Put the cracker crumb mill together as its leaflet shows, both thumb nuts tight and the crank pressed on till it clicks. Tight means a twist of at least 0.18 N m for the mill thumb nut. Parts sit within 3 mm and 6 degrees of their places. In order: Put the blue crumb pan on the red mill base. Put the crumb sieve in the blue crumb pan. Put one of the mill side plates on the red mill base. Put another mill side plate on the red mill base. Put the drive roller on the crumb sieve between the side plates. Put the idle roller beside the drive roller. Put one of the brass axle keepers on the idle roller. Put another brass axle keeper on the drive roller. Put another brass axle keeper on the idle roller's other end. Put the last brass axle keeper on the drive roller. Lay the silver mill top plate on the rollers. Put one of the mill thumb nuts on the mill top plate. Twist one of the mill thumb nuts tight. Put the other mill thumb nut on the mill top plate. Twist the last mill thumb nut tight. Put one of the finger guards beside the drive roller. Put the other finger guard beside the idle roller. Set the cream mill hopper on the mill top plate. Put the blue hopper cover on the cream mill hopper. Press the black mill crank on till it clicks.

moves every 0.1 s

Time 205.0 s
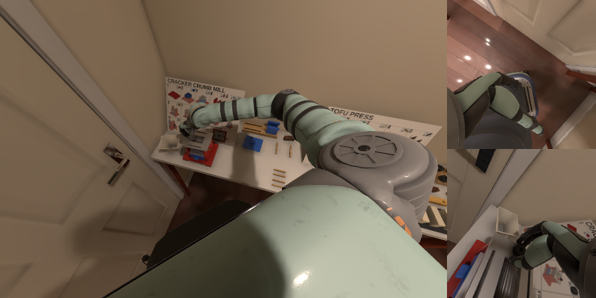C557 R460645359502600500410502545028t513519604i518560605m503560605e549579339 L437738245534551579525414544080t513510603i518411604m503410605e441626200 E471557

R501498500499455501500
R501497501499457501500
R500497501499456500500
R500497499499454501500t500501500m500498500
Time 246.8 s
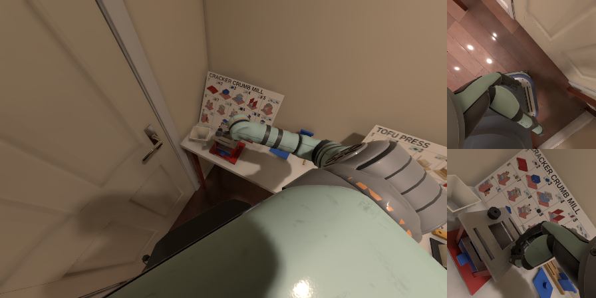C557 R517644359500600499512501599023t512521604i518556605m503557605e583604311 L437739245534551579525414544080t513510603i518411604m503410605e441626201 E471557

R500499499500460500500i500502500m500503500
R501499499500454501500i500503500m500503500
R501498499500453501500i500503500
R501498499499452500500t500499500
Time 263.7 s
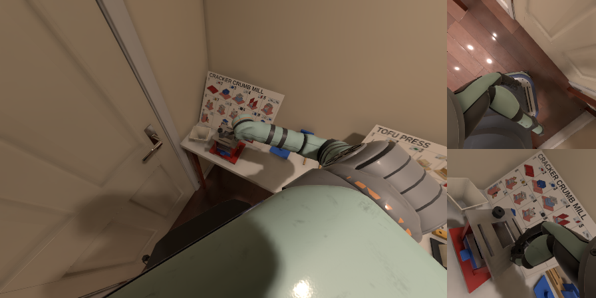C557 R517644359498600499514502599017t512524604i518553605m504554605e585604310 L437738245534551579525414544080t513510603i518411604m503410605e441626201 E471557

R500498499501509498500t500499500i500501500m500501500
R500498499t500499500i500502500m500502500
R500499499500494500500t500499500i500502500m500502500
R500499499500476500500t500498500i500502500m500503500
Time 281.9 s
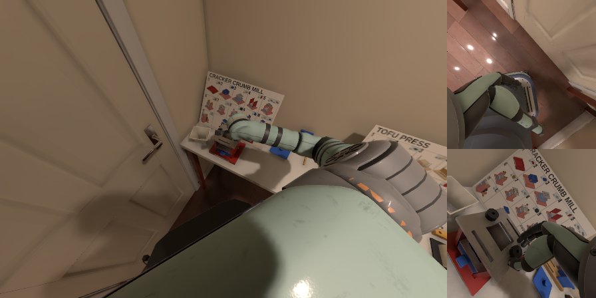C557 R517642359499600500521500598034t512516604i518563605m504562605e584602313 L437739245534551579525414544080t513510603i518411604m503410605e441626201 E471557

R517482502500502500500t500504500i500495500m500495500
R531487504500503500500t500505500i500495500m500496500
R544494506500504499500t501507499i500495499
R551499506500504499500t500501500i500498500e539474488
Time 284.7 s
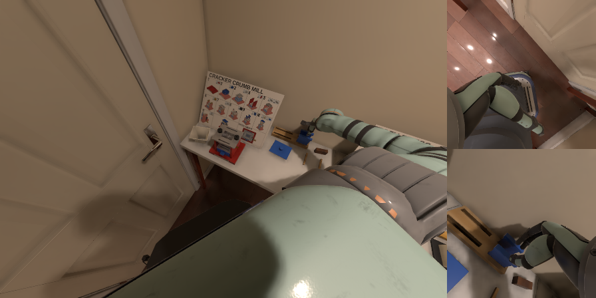C557 R611651373499600499548501588022t513522604i518557605m504557605e619579286 L437738245534551579525414544080t513510603i518411604m503410605e440626200 E471557

Re482544482
Re477544485
Re472542489
Re476531493
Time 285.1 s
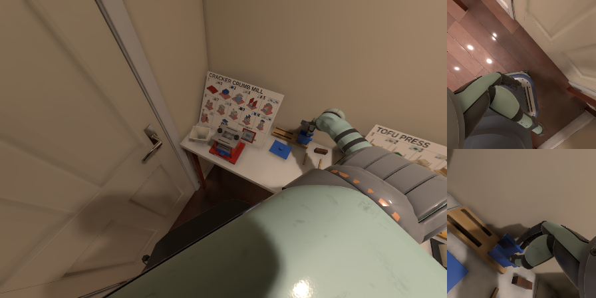C557 R611651373499600500548501588022t513522604i518557605m504557605e610598279 L437738245534551579525414544080t513510603i518411604m503410605e440626201 E471557

R499499499500500499500
hold
hold
R499503499
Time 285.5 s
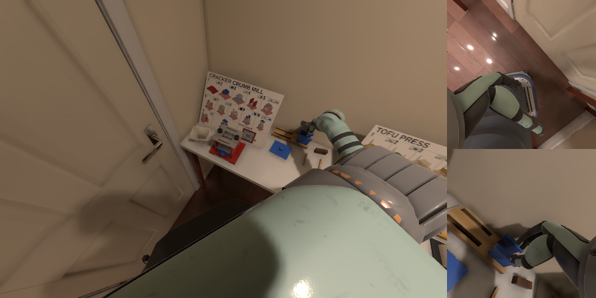C557 R611652373499600499548501588022t513522604i518557605m504557605e607602279 L437739245534551579525414544080t513510603i518411604m503410605e440626202 E471557

R500509499
R499513499
R499515499
R499514499
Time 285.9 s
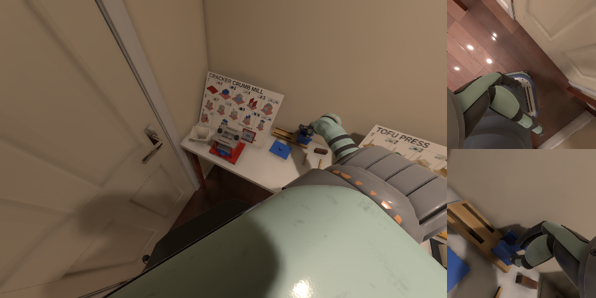C557 R612658372500600499548501588022t513522604i518557605m504557605e606604279 L437739245534551579525414544080t513510603i518411604m503410605e440626202 E471557

R499511500
R499505500501500499500
hold
hold
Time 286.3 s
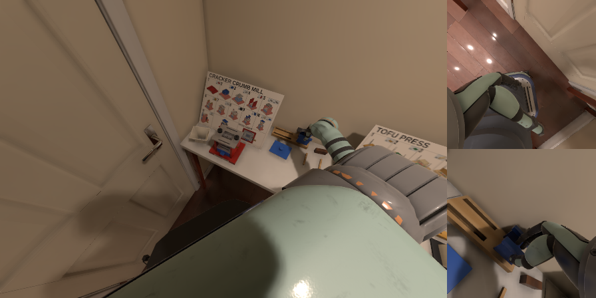C557 R612661372500600500548500588022t513522604i518557605m504557605e604605278 L437739245534551579525414544080t513510603i518411604m503410605e440626201 E471557

Rt500502500i500498500m500498500
Rt500504500i500496500m500496500
Rt500504500i500495500m500496500
Rt500504500i500495500m500496500
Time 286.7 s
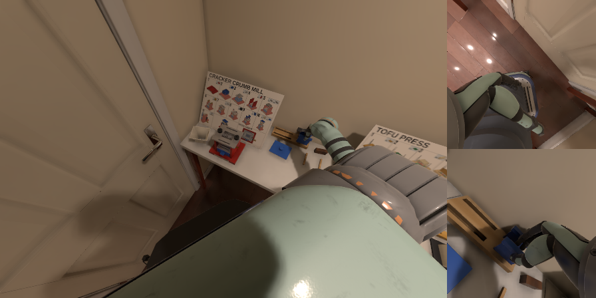C557 R612661372500600500548500588016t513525604i518553605m504554605e604605279 L437739245534551579525414544080t513510603i518411604m503410605e440626202 E471557

Rt500503500i500495500m500496500
Rt500503500i500495500m500496500
Rt500503500i500495500m500496500
Rt500499500i499500500m500495500
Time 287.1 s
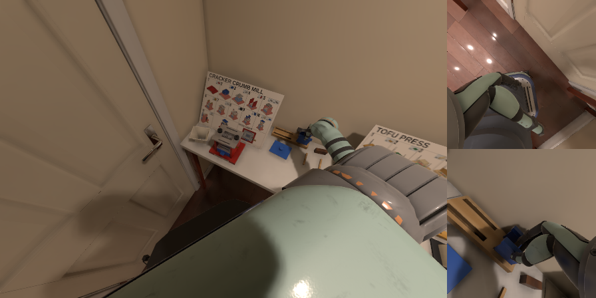C557 R612661372500600500548500588010t513527605i518549606m504550605e604605279 L437739245534551579525414544080t513510603i518411604m503410605e440626202 E471557

Rt500501500i500499500m500499500
R499499500t500507498i499495498
Rt501513496i500492497m500499498
Rt501515495i499490496m500497498
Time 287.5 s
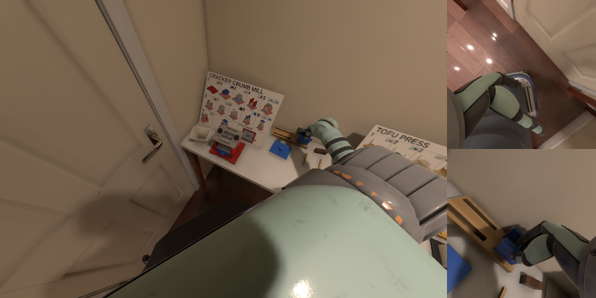C557 R612661372500600500548500588008t513527604i518548605m504549605e604605279 L437739245534551579525414544080t513510603i518411604m503410605e440626202 E471557

Rm500496498
hold
hold
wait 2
R498498500
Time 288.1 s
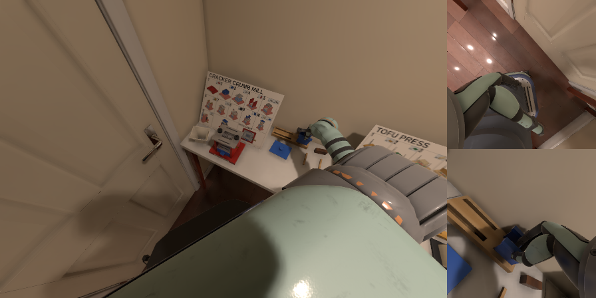C557 R612661372500600500548500588007t513528604i517548605m503549605e604605279 L437739245534551579525414544080t513510603i518411604m503410605e440626202 E471557

hold
hold
hold
R499493500
R499487500
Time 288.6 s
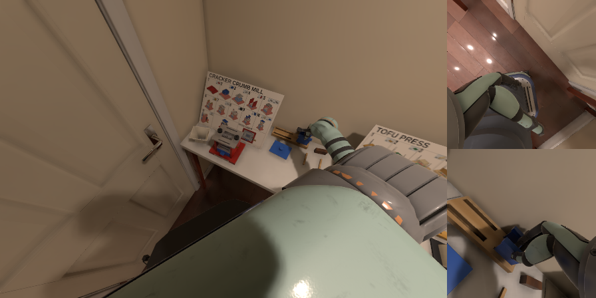C557 R611660372500600500548500588007t513528604i517548605m503549605e604605279 L437739245534551579525414544080t513510603i518411604m503410605e440626202 E471557

R498483500
R495480500
R485478500
R473477499500501500500
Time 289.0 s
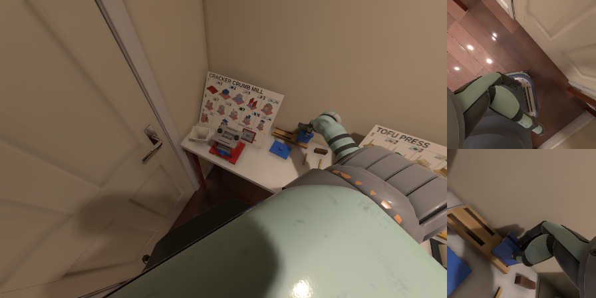C557 R608652373500600500548499588007t513528604i517548605m503549605e605604278 L437738245534551579525414544080t513510603i518411604m503410605e440626202 E471557

R462477498
R455477497499501500500
R452478495499501500500
R452480494500501500500
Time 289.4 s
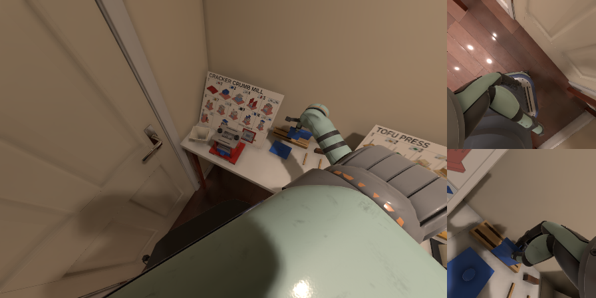C557 R590643371501600500549499587007t513528604i517548605m503549605e600608280 L437739245534551579525414544080t513510603i518411604m503410605e440626202 E471557

R453480494
R452480493
R452480492e472515513
R452481492499501500500e468515514
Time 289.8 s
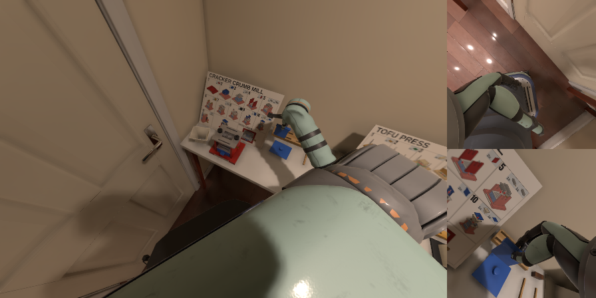C557 R570634368501600501550499587007t513528604i517548605m503549605e590615284 L437738245534551579525414544080t513510603i518411604m503410605e440626201 E471557

R451481491e462516514
R451482491
R451483491
R450483491
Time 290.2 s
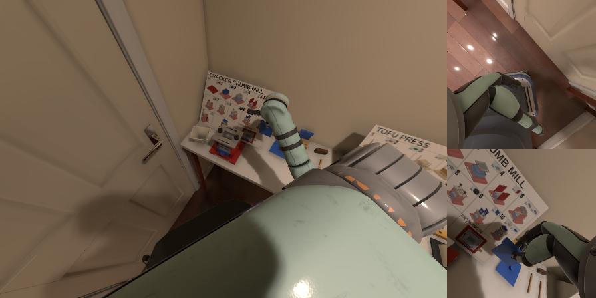C557 R549627363500600501550499586007t513528604i517548605m503549605e571621289 L437738245534551579525414544080t513510603i518411604m503410605e440626201 E471557

R451485491500499500500e451506508
R452487491e455503506
R452489492e455500504
R452491492499499500500e457498502
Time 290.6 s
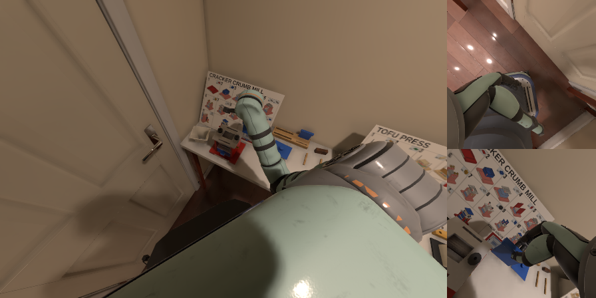C557 R528621360501600501550499587007t513528604i517548605m503549605e550623291 L437738245534551579525414544080t513510603i518411604m503410605e441626201 E471557

R451494492e462496501
R452500493500499500500
R459508494
R468515495500498501500
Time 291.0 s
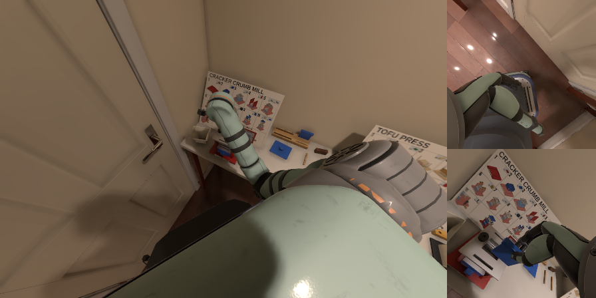C557 R507622357501600500549499587007t513528604i517548605m503549605e537621291 L437739245534551579525414544080t513510603i518411604m503410605e441626201 E471557

R482515497
R494512499
R499506500
R501501500
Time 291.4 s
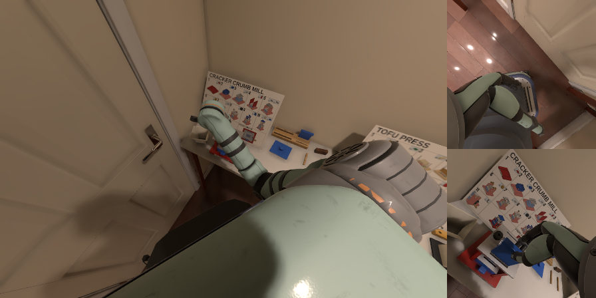C557 R502628356501600500547499588007t513528604i517548605m503549605e537622291 L437739245534551579525414544080t513510603i518411604m503410605e441626201 E471557

R501499500500500500500
hold
R501499499
R502500498
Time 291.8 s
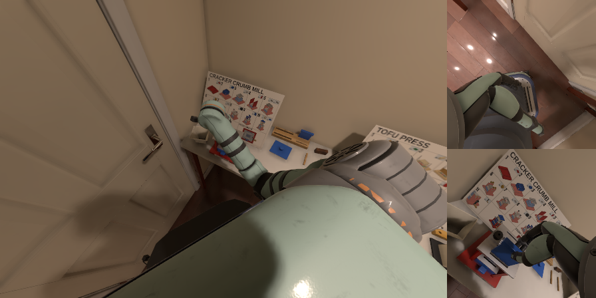C557 R502628356501600500547499588007t513528604i517548605m503549605e538622291 L437739245534551579525414544080t513510603i518411604m503410605e441626201 E471557

R503502497501499500500
R503503497
R502502498
R501501500
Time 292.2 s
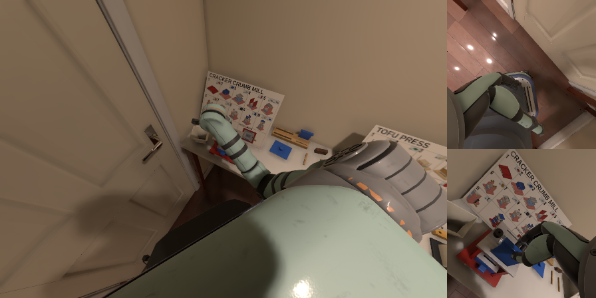C557 R503630355501600501547499588007t513528604i517548605m503549605e540622290 L437739245534551579525414544080t513510603i518411604m503410605e441626201 E471557

R501502500
hold
R500500500
hold
